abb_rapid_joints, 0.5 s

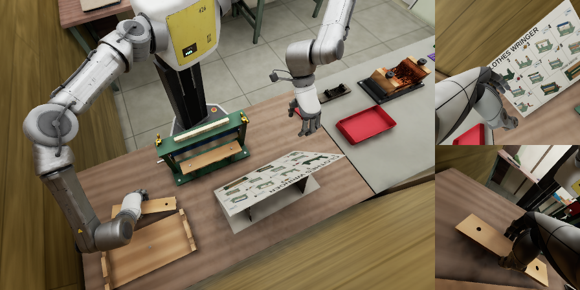R joints 74 81 -122 62 -43 87 9, 447 -591 874, 0 0 -100, -84 54 0, 45, tips 14 20 134, 25 81 135, 7 81 135, -11 81 131. L joints 108 48 -102 96 -101 48 -118, 646 34 1057, 0 1 -100, -95 31 0, 67, tips 12 -10 134, 25 -93 136, 7 -92 135, -12 -93 131. Torso joints 729. Base. Camera 775 -413 1687, -36 26 -90, 65 75 -5
T_ROB_R: MoveAbsJ [74.2,81.1,-121.8,62.3,-42.6,86.8,8.6], vmax, fine, tool0;
T_ROB_R: g_MoveTo 44.9;
T_ROB_R: Set_thumb [13.5,19.7,133.9];
T_ROB_R: Set_index [25.0,80.5,135.2];
T_ROB_R: Set_middle [6.6,81.0,135.2];
T_ROB_R: Set_ring [-11.0,81.0,131.2];
T_ROB_L: MoveAbsJ [108.2,48.1,-101.8,96.3,-101.4,47.8,-118.1], vmax, fine, tool0;
T_ROB_L: g_MoveTo 66.6;
T_ROB_L: Set_thumb [11.9,-9.6,133.6];
T_ROB_L: Set_index [25.2,-92.5,135.7];
T_ROB_L: Set_middle [7.0,-92.1,135.4];
T_ROB_L: Set_ring [-11.7,-92.7,131.4];
Set_torso [728.5];
Set_base [0.0,0.0,0.0];

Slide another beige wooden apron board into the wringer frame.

T_ROB_R: MoveAbsJ [75.1,81.7,-121.7,63.4,-43.1,87.2,9.5], vmax, fine, tool0;
T_ROB_R: g_MoveTo 30.1;
T_ROB_R: Set_thumb [17.6,62.0,119.5];
T_ROB_R: Set_index [22.9,56.8,129.1];
T_ROB_R: Set_middle [6.2,68.7,131.2];
T_ROB_R: Set_ring [-11.0,74.3,129.6];
T_ROB_L: MoveAbsJ [107.9,48.1,-101.6,96.2,-100.3,48.1,-117.7], vmax, fine, tool0;
T_ROB_L: g_MoveTo 61.5;
T_ROB_L: Set_thumb [12.4,-13.6,134.1];
T_ROB_L: Set_index [25.2,-90.0,135.7];
T_ROB_L: Set_middle [6.0,-88.6,135.4];
T_ROB_L: Set_ring [-11.7,-89.2,131.4];
Set_base [-0.1,0.3,0.0];
